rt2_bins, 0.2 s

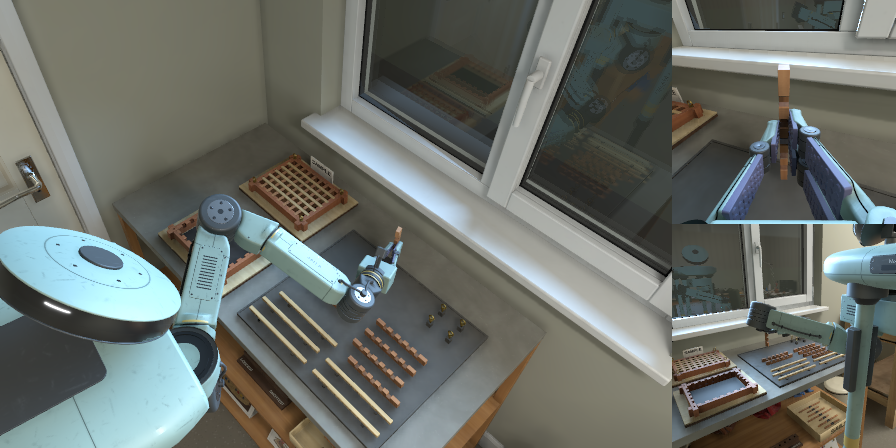R 830 88 128, 86 44 -26, 45 -89 -1, 9. Base. Camera 141 -542 1250, 41 52 -75, 81 -58 4

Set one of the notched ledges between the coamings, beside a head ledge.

0 124 132 151 126 131 128 255 128 128 128
